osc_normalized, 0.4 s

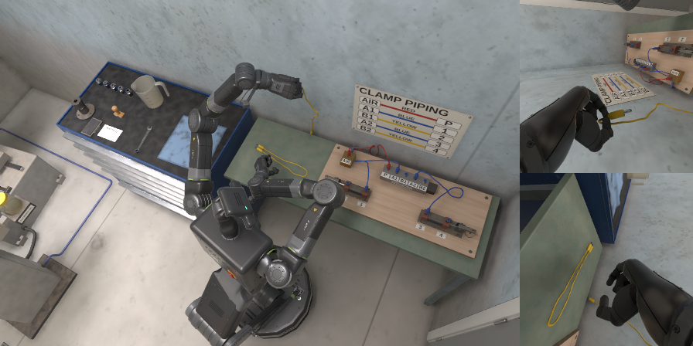R 396 149 121, 78 -13 -62, 17 99 0, 11, tips 18 28 106, 17 66 108, 7 44 74, -10 40 66, -21 39 60. L 571 115 491, 77 0 -64, 0 100 0, 0, tips 17 -39 106, 19 -52 109, 6 -45 62, -10 -43 56, -22 -42 50. Base. Camera -91 -534 1594, 25 42 -87, 66 -73 -16

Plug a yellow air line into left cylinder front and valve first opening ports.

[0.000, 0.000, 0.000, 0.000, 0.000, 0.000, 0.76, 0.000, 0.000, 0.000, 0.000, 0.000, 0.000, 0.000, 0.000, 0.000, 0.000, 0.000, 0.000, 0.000, 0.000, 0.000, 0.000, 0.000, 0.000, 0.000, 0.000, 0.000, 1.00, 0.000, 0.000, 0.000, 0.000, 0.000, 0.000, 0.000, 0.000, 0.000, 0.000, 0.000, 0.000, 0.000, 0.000, 0.000, 0.000, 0.000, 0.000]
